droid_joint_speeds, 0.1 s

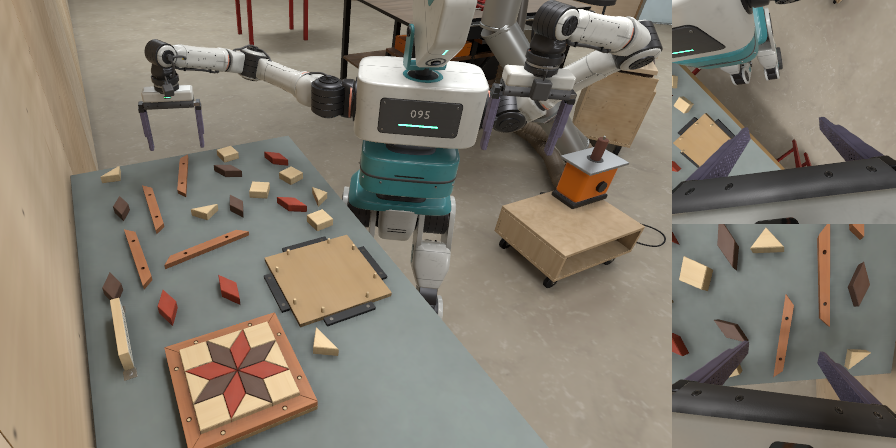R joints 90 130 -72 95 -88 107 -53, 90 -671 973, 1 0 -100, 30 -95 0, 128. L joints 157 43 -114 106 -39 102 -122, 316 198 1172, 0 0 -100, 0 100 0, 128. Torso joints 310. Base. Camera 1266 -131 1657, -79 -5 -62, -9 99 4

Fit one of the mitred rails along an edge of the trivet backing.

[-0.21, 0.04, -0.01, 0.05, 0.10, -0.17, 0.04, 0.00, 0.01, -0.02, 0.01, -0.05, 0.01, 0.03, -0.02, 0.00, -0.014, 0.000, 0.000, 0.00]
